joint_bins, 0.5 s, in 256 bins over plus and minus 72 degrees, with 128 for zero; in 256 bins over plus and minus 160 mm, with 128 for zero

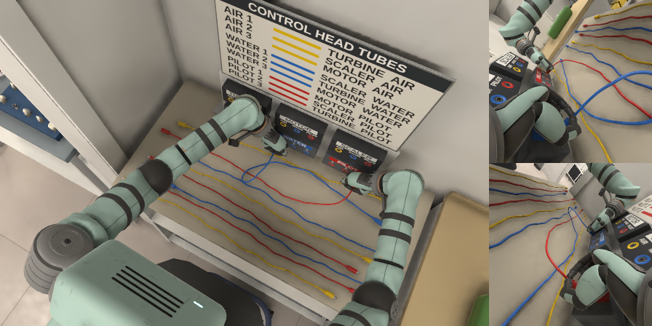R joints 47 27 -15 55 101 -99 -48, 564 -208 53, 8 0 -100, 7 100 0, 0, tips 15 32 90, 16 44 92, 6 38 53. L joints 54 11 -22 53 86 -89 -41, 566 36 54, 10 0 -99, -4 100 0, 0, tips 15 -32 90, 16 -44 92, 5 -38 53. Torso joints 334. Base. Camera 99 -122 1130, 34 19 -92, 47 -88 -1

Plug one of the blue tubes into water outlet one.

123 129 129 138 121 137 124 1 128 128 128 128 128 128 128 128 128 124 129 127 136 121 136 128 0 128 128 128 128 128 128 128 128 128 128 128 128 128
